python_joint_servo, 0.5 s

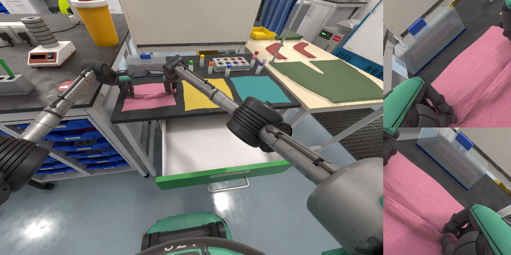R joints 76 -2 -54 43 31 -61 32, 713 20 834, 0 3 -100, 99 14 1, 2, tips 17 49 117, 22 59 124, 4 72 123, -12 69 122, -27 87 110. L joints 69 26 -46 58 47 -60 11, 721 208 833, 0 -4 -100, -99 16 -1, 0, tips 11 -50 116, 20 -40 121, 4 -63 123, -12 -55 119, -28 -53 110. Torso joints 208. Base. Head -8 42. Camera 153 -12 1249, 61 -10 -78, -14 -99 2
right.servo_j([1.328, -0.032, -0.950, 0.748, 0.540, -1.059, 0.550])
right.gripper.move(0.002)
right.move_thumb(0.017, 0.049, 0.117)
right.move_index(0.022, 0.059, 0.124)
right.move_middle(0.004, 0.072, 0.123)
right.move_ring(-0.012, 0.069, 0.122)
right.move_little(-0.027, 0.087, 0.110)
left.servo_j([1.201, 0.455, -0.796, 1.016, 0.817, -1.048, 0.190])
left.gripper.move(0.000)
left.move_thumb(0.011, -0.050, 0.116)
left.move_index(0.020, -0.040, 0.121)
left.move_middle(0.004, -0.063, 0.123)
left.move_ring(-0.012, -0.055, 0.119)
left.move_little(-0.028, -0.053, 0.110)
torso.move(0.208)
base.move(0.000, 0.000, 0.000)
head.move(-0.138, 0.733)

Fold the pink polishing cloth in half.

right.servo_j([1.329, -0.044, -0.950, 0.721, 0.547, -1.054, 0.542])
right.gripper.move(0.000)
right.move_thumb(0.020, 0.070, 0.105)
right.move_index(0.019, 0.033, 0.114)
right.move_middle(0.004, 0.063, 0.122)
right.move_ring(-0.012, 0.060, 0.122)
right.move_little(-0.028, 0.088, 0.110)
left.servo_j([1.199, 0.453, -0.796, 1.003, 0.822, -1.050, 0.183])
left.move_thumb(0.019, -0.069, 0.106)
left.move_index(0.018, -0.025, 0.112)
left.move_middle(0.005, -0.052, 0.120)
left.move_ring(-0.012, -0.054, 0.119)
left.move_little(-0.028, -0.051, 0.110)
